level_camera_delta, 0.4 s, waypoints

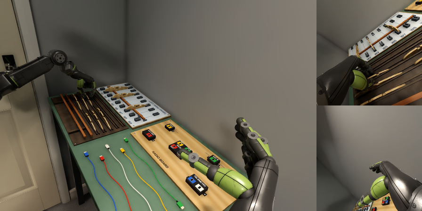R 111 196 252, -45 -7 89, 87 -26 42, 96, tips 15 -12 123, 21 106 124, 4 106 125, -13 107 122, -28 104 102. L -317 460 878, 4 100 -6, -81 0 -59, 12, tips 16 -34 124, 23 -60 125, 6 -60 125, -10 -40 66, -21 -39 59. Base. Camera 484, 4 49 87, 100 -9 0

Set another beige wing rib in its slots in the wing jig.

R500500500 L500507500500500500501t500500500i500500500m500500500r500500499l500500500 B500500500
